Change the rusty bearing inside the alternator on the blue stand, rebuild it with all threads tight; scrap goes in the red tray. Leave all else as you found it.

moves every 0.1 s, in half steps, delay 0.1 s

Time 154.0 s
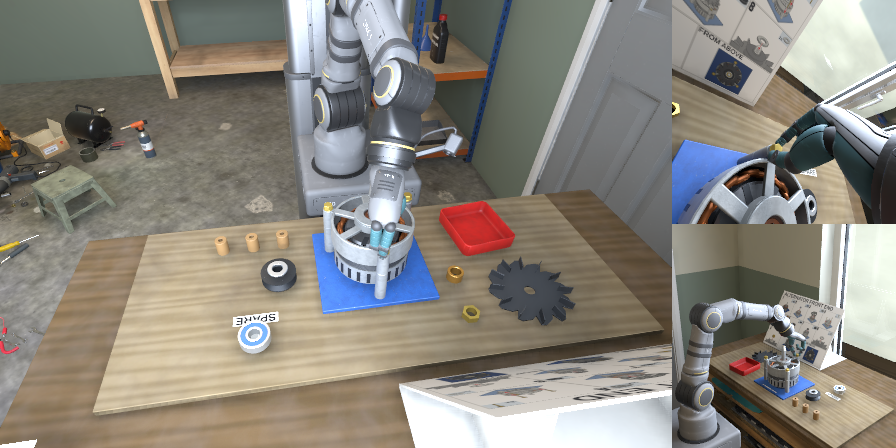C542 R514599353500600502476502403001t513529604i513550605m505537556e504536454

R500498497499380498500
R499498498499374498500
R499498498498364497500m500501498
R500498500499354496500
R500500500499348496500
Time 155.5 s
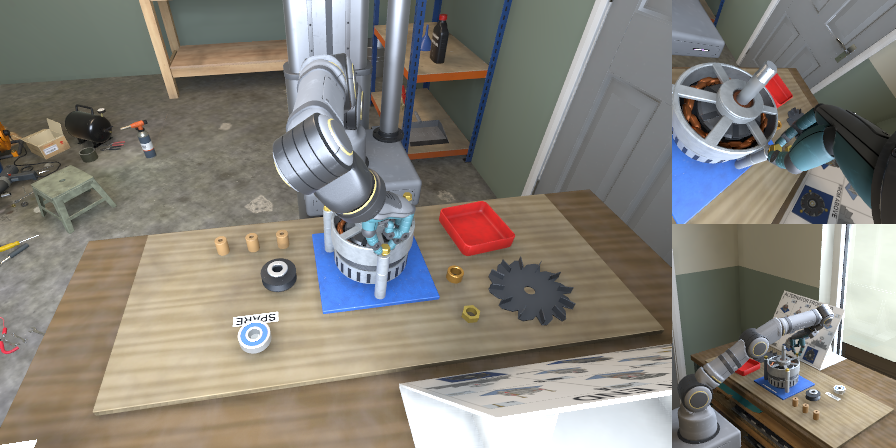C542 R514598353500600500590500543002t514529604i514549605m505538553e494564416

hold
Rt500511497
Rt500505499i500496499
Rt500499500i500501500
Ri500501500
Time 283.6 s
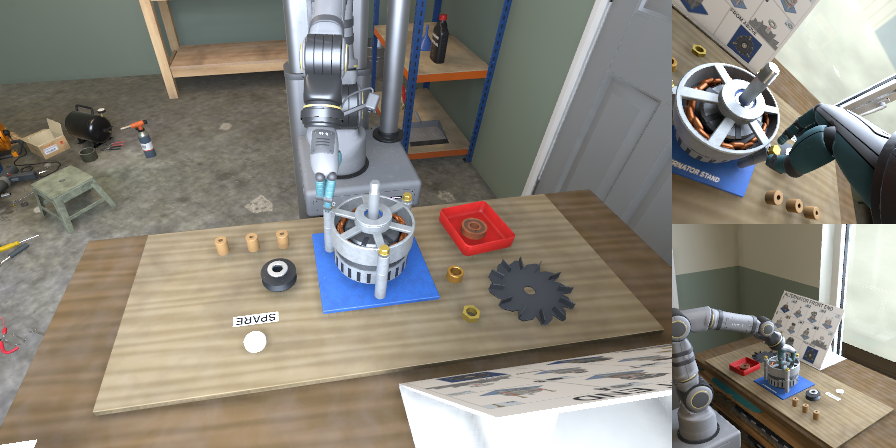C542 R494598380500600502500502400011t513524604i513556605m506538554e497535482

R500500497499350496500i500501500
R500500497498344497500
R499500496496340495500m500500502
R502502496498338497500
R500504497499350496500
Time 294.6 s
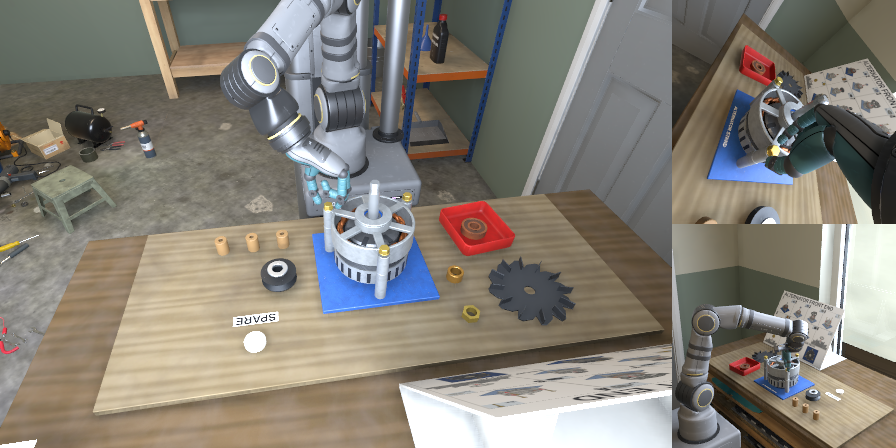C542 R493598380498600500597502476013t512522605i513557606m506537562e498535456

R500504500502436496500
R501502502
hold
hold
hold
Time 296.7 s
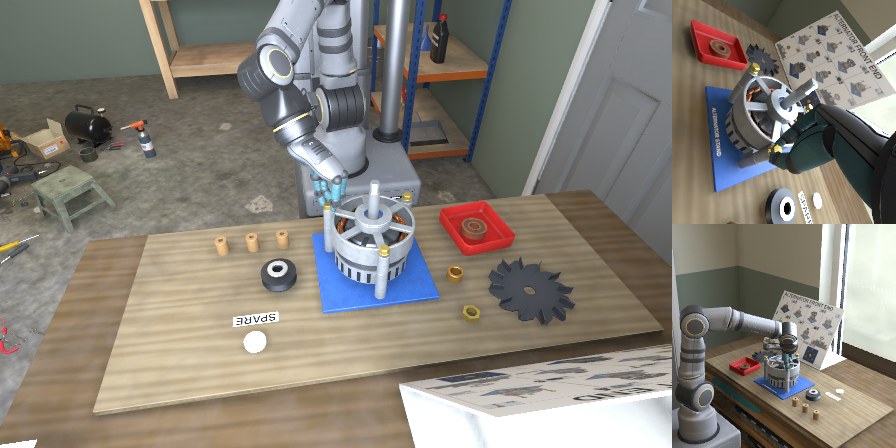C542 R494599380499600502565502424002t511529604i513549606m506537557e495534467

R499496498496636501500
R499498498496630501500t505514496m500500498
R499496498497628502500
R499496498498630504500
R499498498498638504500t507514495i501484493m500501499
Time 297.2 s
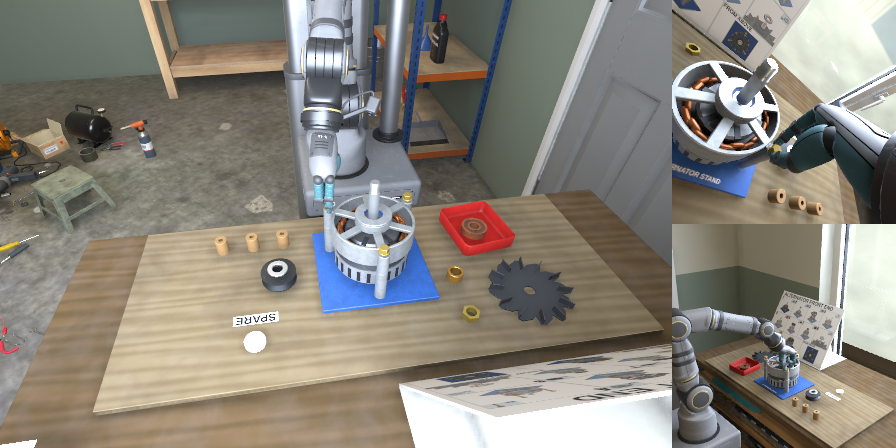C542 R494599380501600501478502403001t510530604i515549606m506537554e498535482

R499498498498648504500
R499498498498656504500
R500498497498658504500
R500498497499622506500
R500498497501574504500t507514495i500483493
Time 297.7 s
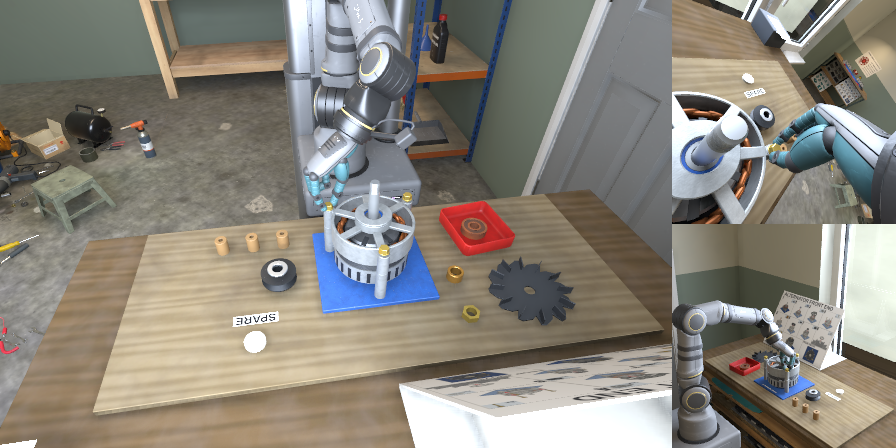C542 R494599380502600500405502468002t511529604i516549606m506538553e502534468

hold
hold
hold
hold
R499500498500500500500t508514495
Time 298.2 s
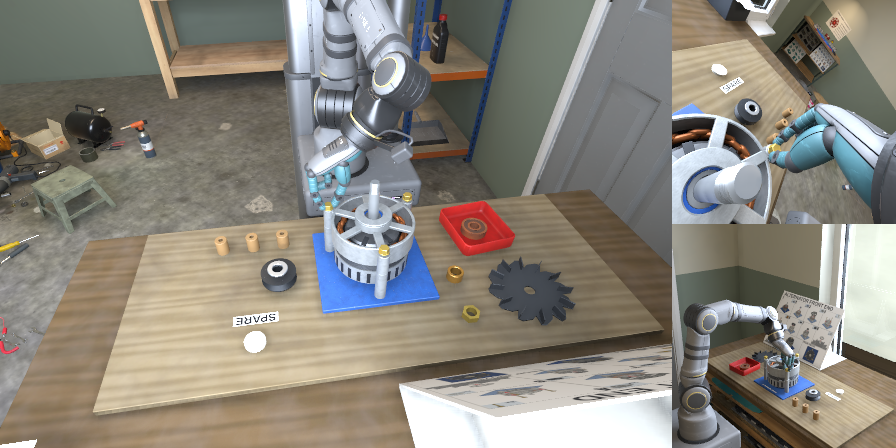C542 R494599380500600500401500490002t512529604i516549606m506538553e500535460

hold
hold
hold
hold
R499498496503490500500t504507498i499491497
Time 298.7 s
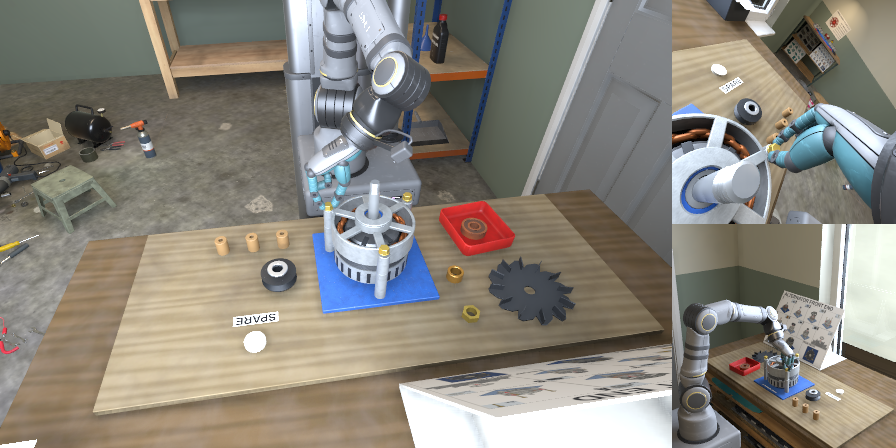C542 R493599380500600500401500490002t513529604i516549606m506538553e501535460

R499496496503476500500t499500500i500499500
R499494496502434499500t500499500i500501500
R499492496502392499500t500498500i501501500
R499492498500360500500t501498500i501502500
R499492498500348500500t501498500i501502500
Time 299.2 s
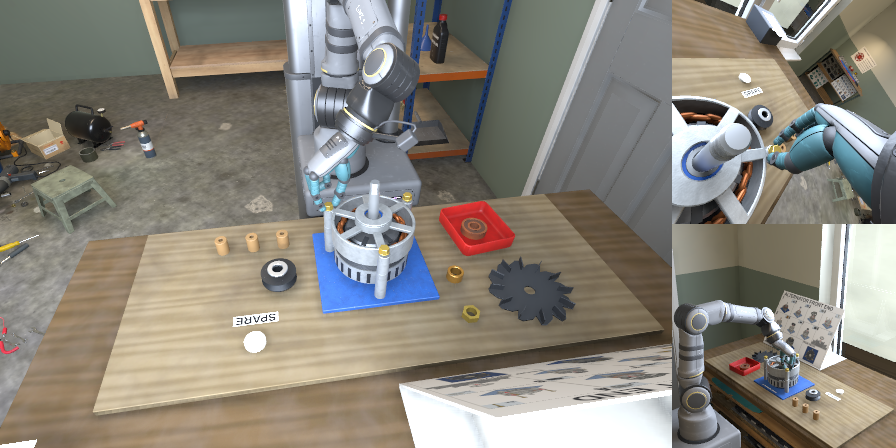C542 R494599380501600501412501453006t513527605i516551607m506538553e502534467

R499494498497352500500t500494500i499507499m500499503
R498496497497360500500t500496500i497505499m500498506
R498496497496368498500m500498506
R498498497497372500500i498501500m499500505
R498498497499370498500i499500500m499500504
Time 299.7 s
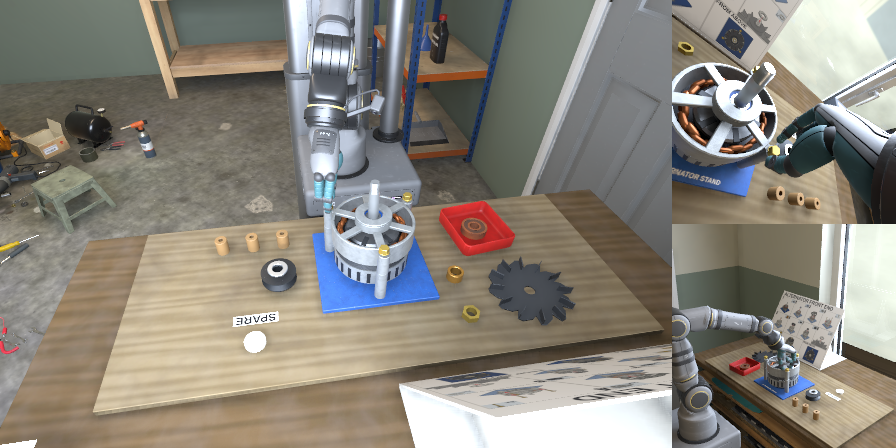C542 R494598380500600501490501400012t513522605i514557606m506536559e500535482

R499500498499362498500i499500500
R500500497500352497500m500500502
R500500497498344497500
R502500496498340497500
R502502496498338497500
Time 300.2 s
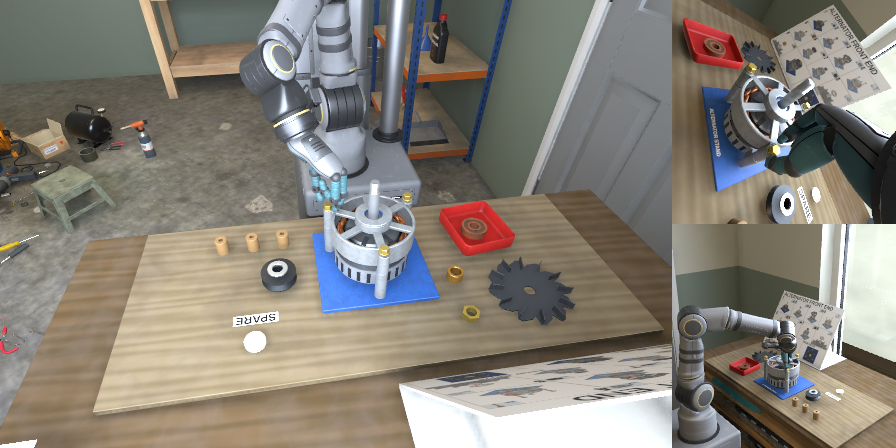C542 R493598380499600501577502437012t513522605i513557606m505536562e495534469

R502506499499346496500
R500506500502388496500
R501506502504436495500
hold
R500500500
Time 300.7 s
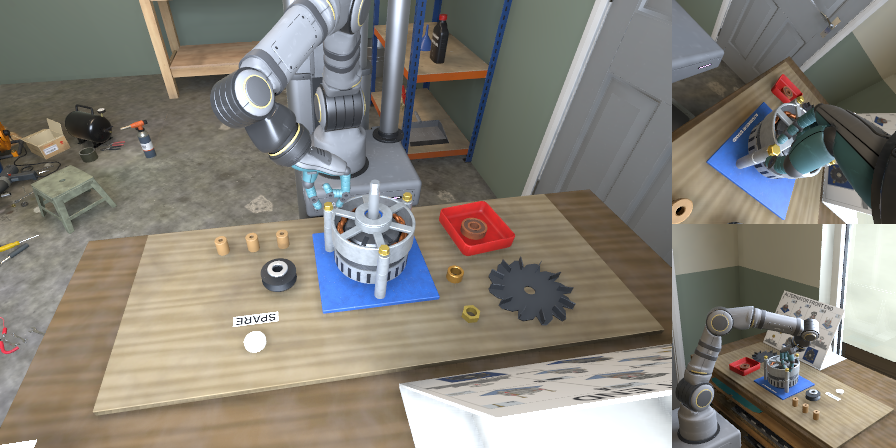C542 R494599380500600500599500513012t513522605i513557606m505536562e500540444

hold
hold
hold
R498500501501474502500t500506500i500494500
R500500503501452502500
R500500503500454500500t500506500i500494500
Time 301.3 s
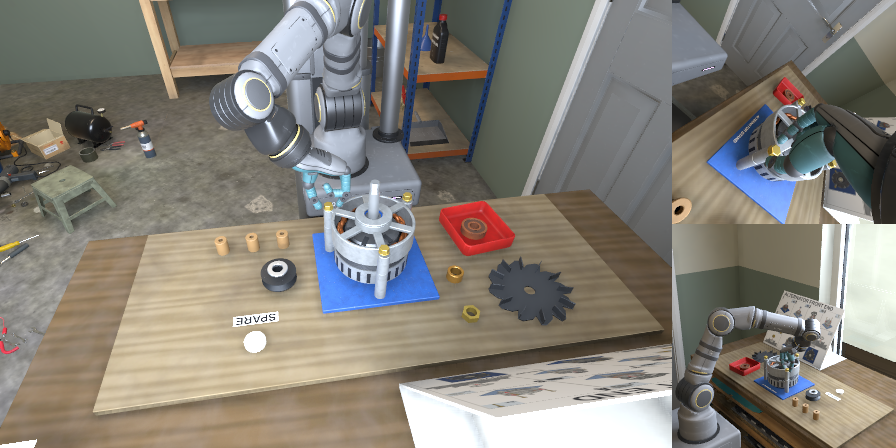C542 R494599380500600500599500517011t513523605i513556606m505536562e500540442

R498500501500472500500t500505500i501493500
Rt500500499i501494500
Rt500502499
R500500500500502500500t501508498i501492497m500500499
R499500498500508500500t501515496i502487495m500500497
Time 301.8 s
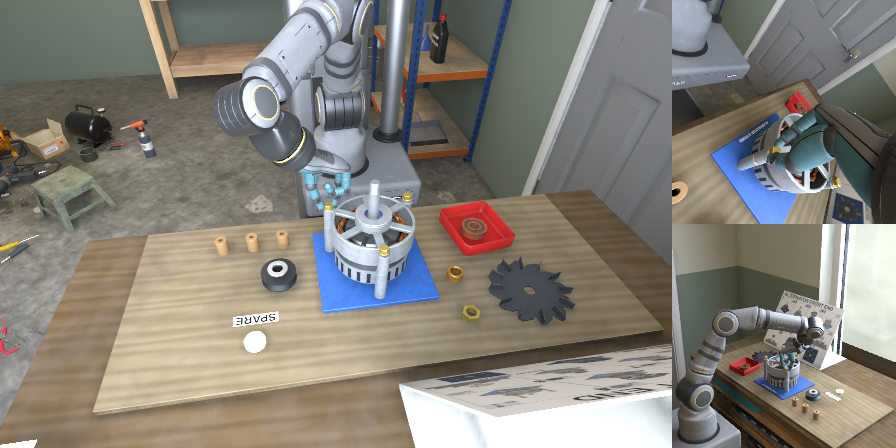C542 R494599380500600500593500536004t513526605i514549607m505536562e501542439

R499498498500512500500t502519493i503483492
R500498500500522500500m500500497
R500500500500552500500i502483493m500500497
R501498502500588500500t503517494
R501498502500614500500t505517494m500500497
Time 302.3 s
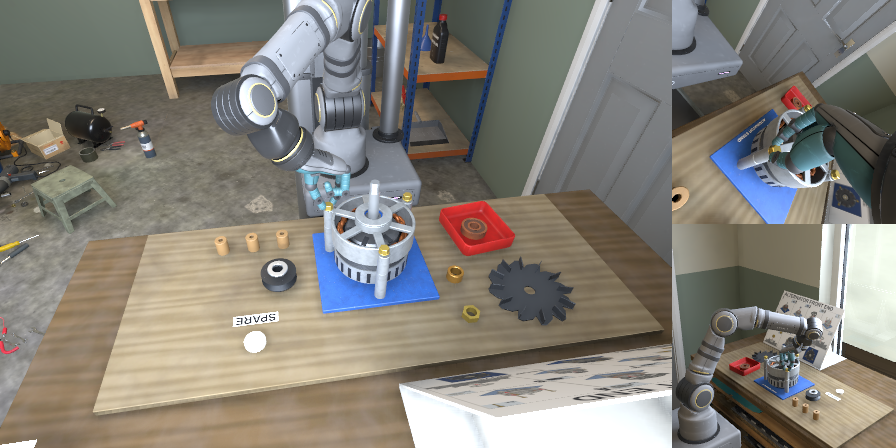C542 R494599380500600500597500525000t511529604i519547606m505536558e500541441

R501498502500628500500
R501498502500632500500t510517494i495486493m500500497
R501498502500632500500t513516495i495486493
R502498499497632500500t514517494
R498500497497630500500i502484494m500501498
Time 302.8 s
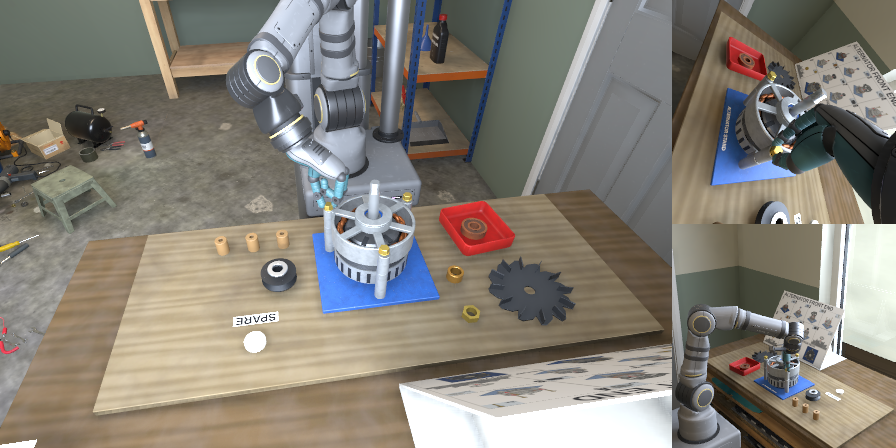C542 R494599380499600501583502444000t509529604i514548606m505537554e496534463

R499500498497626500500
R499500498496618501500t506518493
R499500498497604502500
R496500498497588502500t498511496i502484493
R493500500498558501500t494505498i502485493
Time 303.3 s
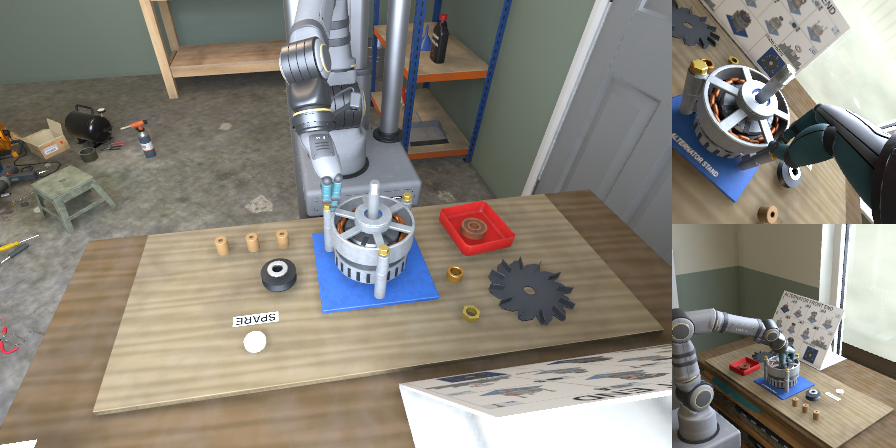C542 R494599380500600501513501401000t521541600i515546606m505538553e495535481

R496500501498532501500
hold
Ri493491496
hold
Rt494495503i492499500m500499510
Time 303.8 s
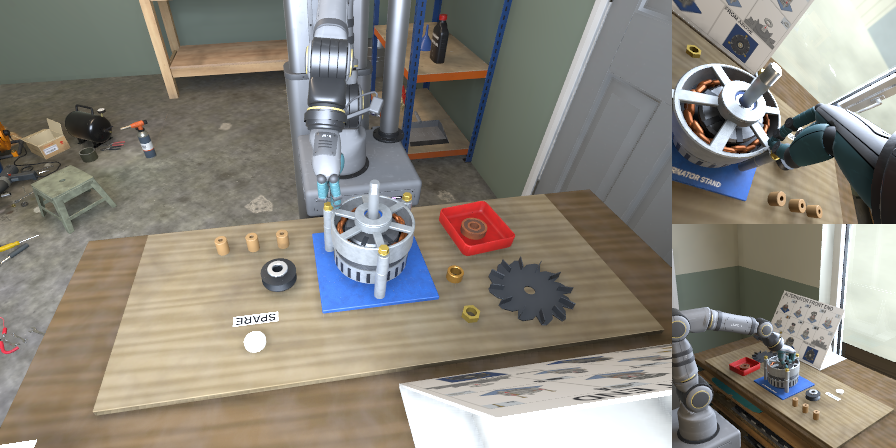C542 R495599380500600499487499401000t519540601i522543605m505538553e499535483

Ri496502501
Rt495496503
Rt495498502
R497500500500500500500t495496502i501495499
Rt495501499i502488496m500500499
Rt496506496i503482493m500500497
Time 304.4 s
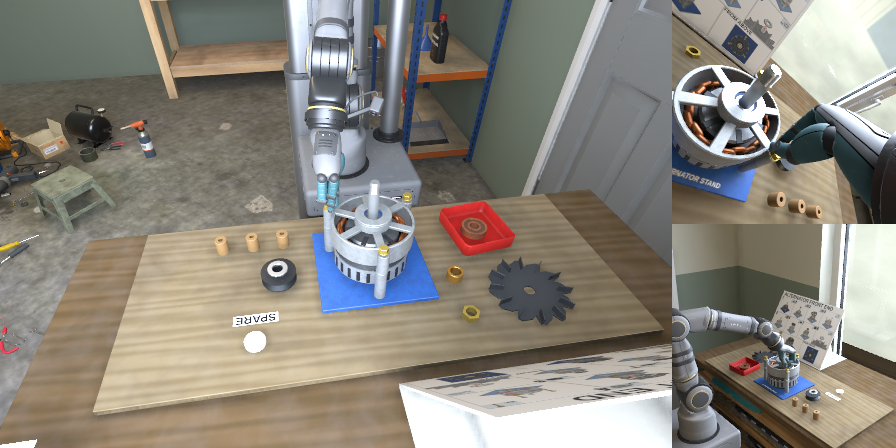C542 R495598380500600499487499401000t518539603i513548607m505536562e499535483

Rt497510495i504481492
Rt497511495i502482492m500500497
Rt497510496i502483493
R496502501t496502498i501492496m500499500
Rt496490501i500505499m500500503
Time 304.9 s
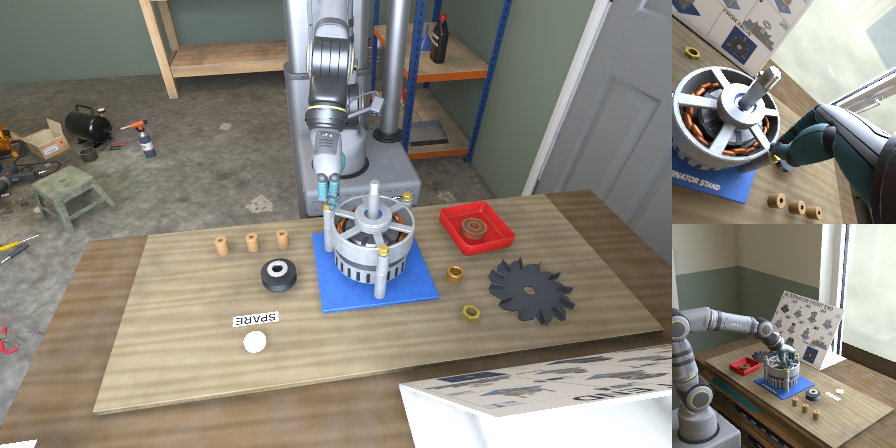C542 R495598379500600498487498401000t518538603i514544606m505537558e499535483

Rt495484502i499512500m500500504
Ri499512500m500500502
Rt496488501m500500501
hold
Rt500498500
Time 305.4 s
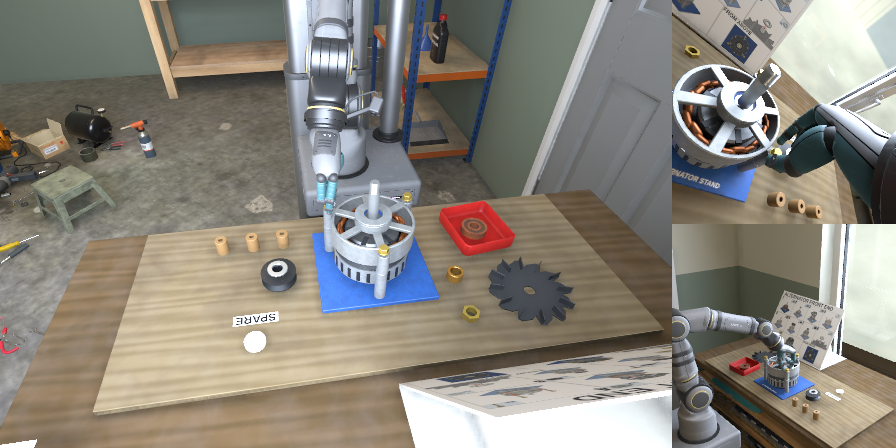C542 R495598380500600499487499401011t513522604i513556605m505536562e499535483

hold
Rt500501500
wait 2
R499500498500498500500
R499500498500490500500
R497500500500486500500
R494504502503492500500
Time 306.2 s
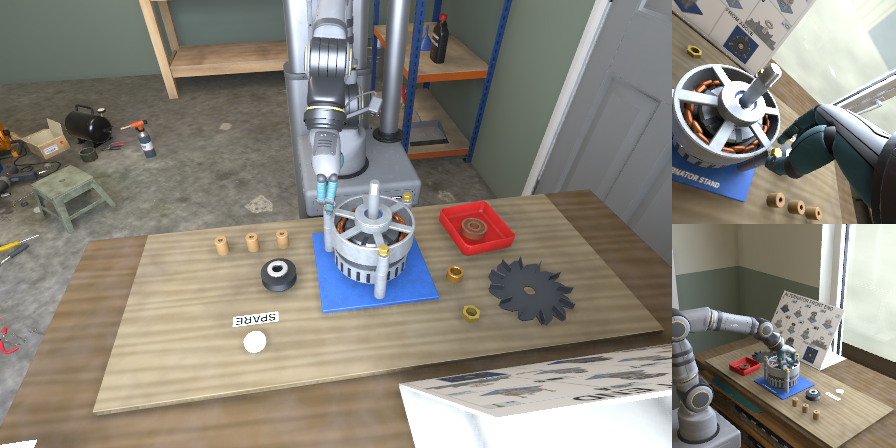C542 R494599380500600499489499401012t513522604i513557605m505536562e499535483

R490506503503500500500
hold
R493502500502504499500
R497500500
hold
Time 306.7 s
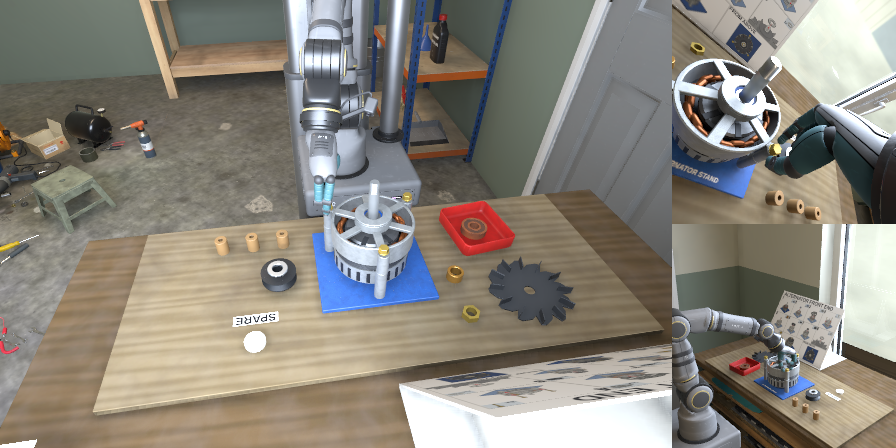C542 R493599380500600500490500400012t513522604i513557605m505536562e498535482

hold
R500500500501524502500
R502500499501548502500
R502500499501568502500
R500500497498570501500
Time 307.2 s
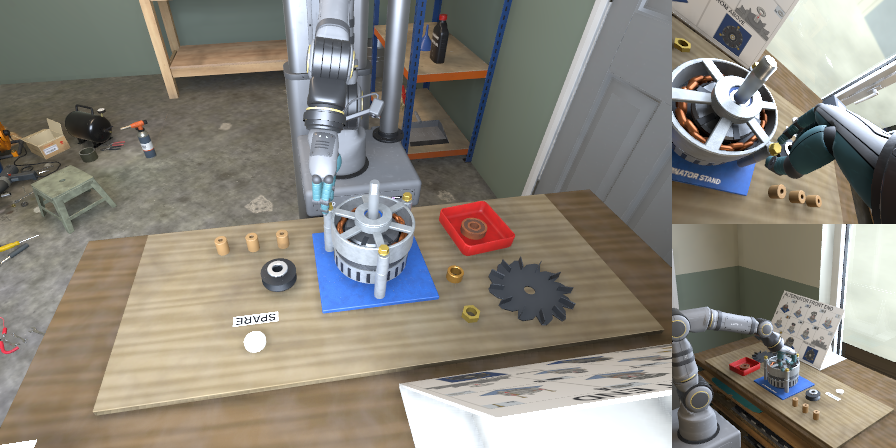C542 R493599380500600501476501403012t513522604i513557605m505536562e500535482

R499498498498552501500
R499498498497530500500
hold
R499500498500504500500
hold
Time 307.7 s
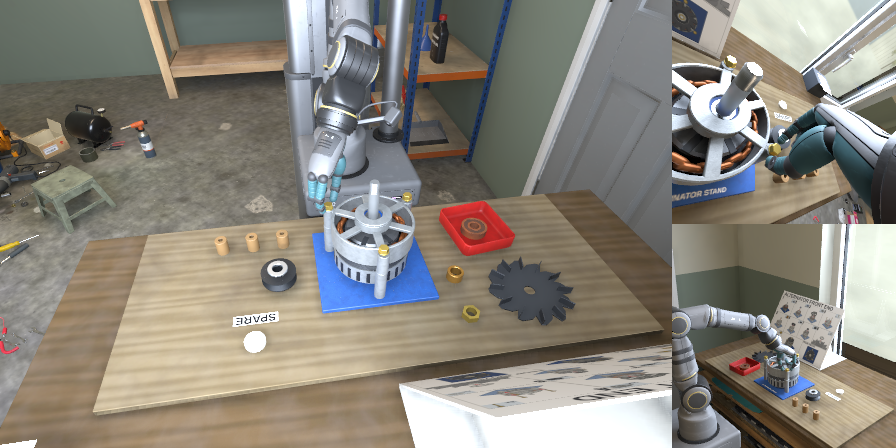C542 R493599380500600500450500414012t513522604i513557605m505536562e503535481

hold
hold
R500500497500496500500t500504500i500496500
R503502498500492500500
R503502498t500504500i500495500
Rt500504500i500495500
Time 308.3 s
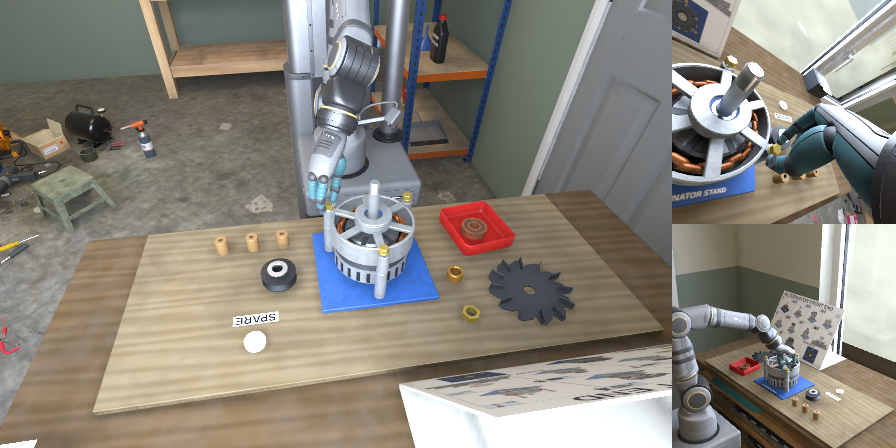C542 R494599380500600500451500413008t513524604i513554605m505536562e503535480

R500500497t500504500i500495500
Rt500504500i500499500
R499500498500504500500t500502500
R499500498500508500500t500505499i501493498
R499500498500512500500t501511496i502486495m500500498
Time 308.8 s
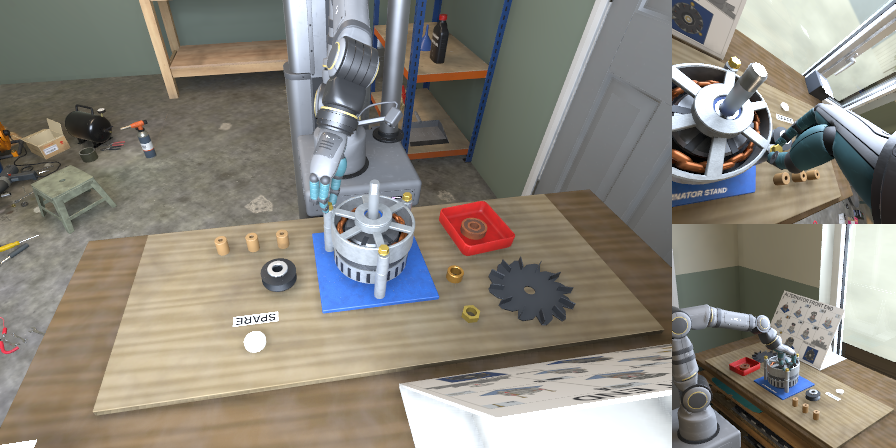C542 R494599380500600500452500412003t513528605i513551606m505536562e503535480

R499500498500518500500t502515494i503482493m500500497
R499500498500528500500t502515494i503484494
R499498498500538500500t502516494i503484494m500500497
R499498498500552500500
R499498498500560500500m500500497
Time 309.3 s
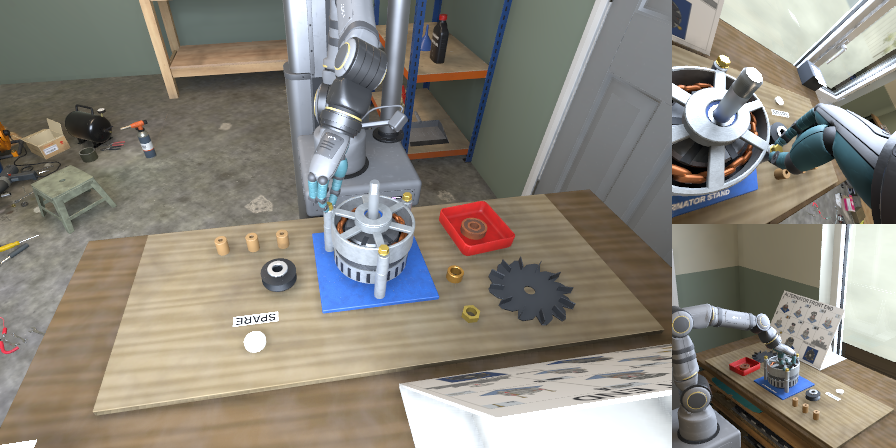C542 R494599380500600500440500420001t512529604i514549605m505536559e504534478

R499498498500548500500
Rt506516495m500500497
hold
R500498500500504500500
Rt506516494m500501498
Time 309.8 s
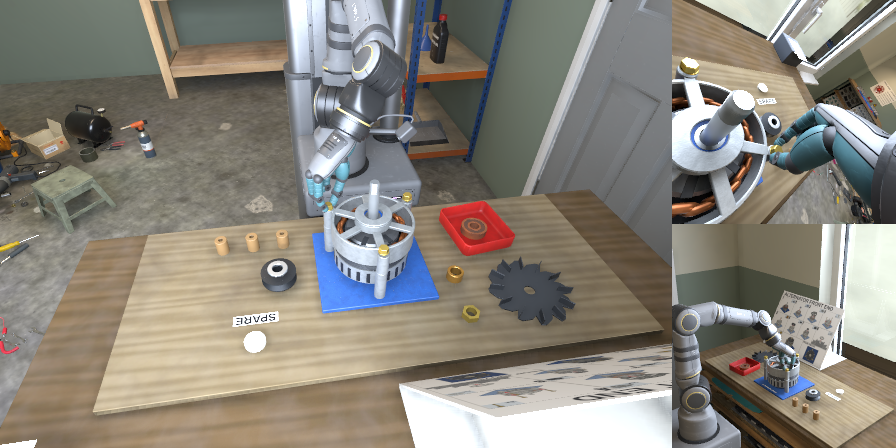C542 R494599380500600500420500440001t511529604i515548605m505537555e504534473

hold
hold
R499498498500524500500
R499496498500546500500
R499496498500546500500t507516494
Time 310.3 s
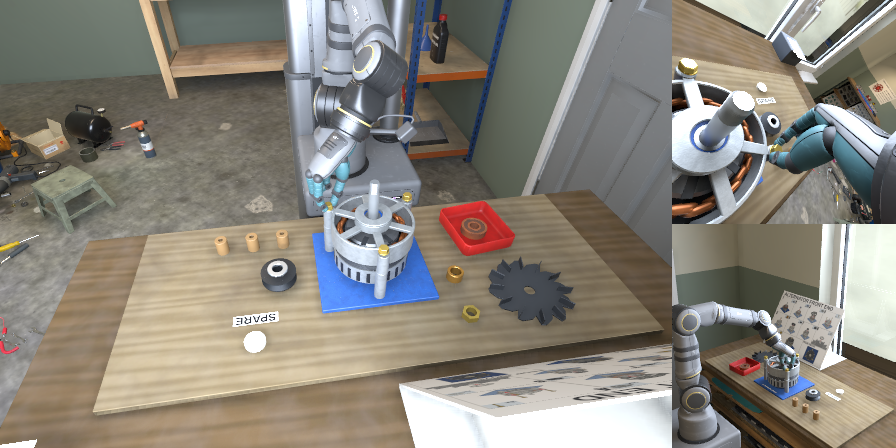C542 R494599380500600500418500442002t511529604i515549606m505538553e503534473

hold
hold
R500498500500504500500
hold
hold
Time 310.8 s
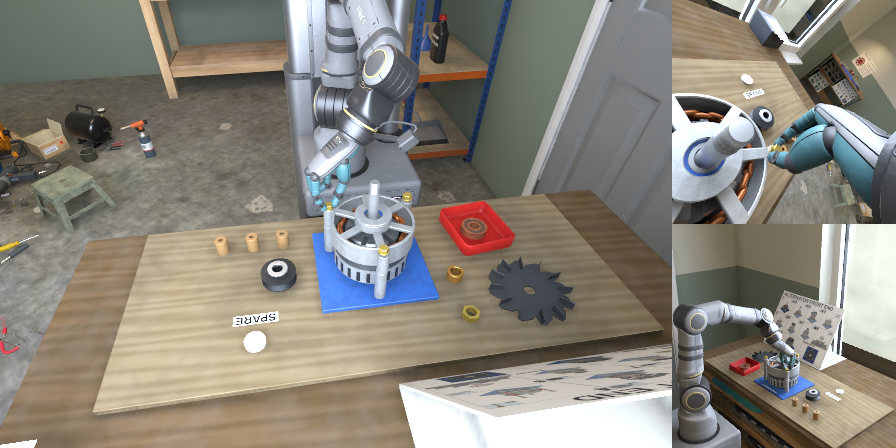C542 R494599380500600500408500460002t512529604i515549606m505538553e502534468

hold
R500496500500516500500
R500496500500532500500
R499496498500552500500
R499496498500560500500t507516494
R497498502500548500500t502512495
